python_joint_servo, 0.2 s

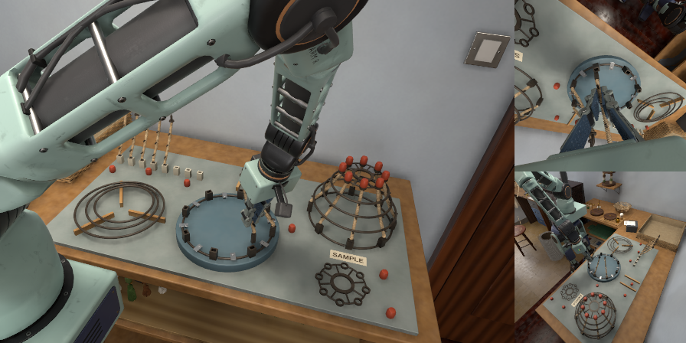R joints 78 50 46 117 -32 27 -60, 425 -210 143, 24 23 -94, -71 71 -1, 7. Torso joints 423. Base. Camera -164 -320 686, 81 15 -57, 23 -97 8
arm.servo_j([1.358, 0.869, 0.809, 2.041, -0.565, 0.466, -1.042])
arm.gripper.move(0.007)
torso.move(0.423)
base.move(0.000, 0.000, 0.000)

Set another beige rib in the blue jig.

arm.servo_j([1.349, 0.874, 0.795, 2.044, -0.573, 0.453, -1.039])
arm.gripper.move(0.000)
